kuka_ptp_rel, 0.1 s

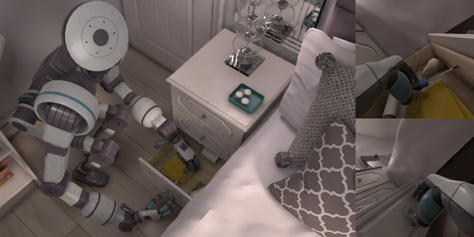R joints 25 13 -4 71 -18 61 96, 514 -178 180, 46 89 0, 82 -42 39, 54, tips 16 17 153, 34 91 155, 9 91 154. L joints 31 17 -27 110 1 -36 9, 591 24 192, 23 -12 -97, -88 40 -26, 25, tips 20 -34 153, 33 -78 155, 9 -80 154. Torso joints 87. Base. Camera 793 -896 2018, -15 55 -82, 97 23 -3

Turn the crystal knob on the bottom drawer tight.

R: PTP_REL {A1 -0.47, A2 0.17, A3 0.02, A4 1.09, A5 0.07, A6 -0.61, A7 0.17}
R: GRIP(40.9)
L: GRIP(10.1)
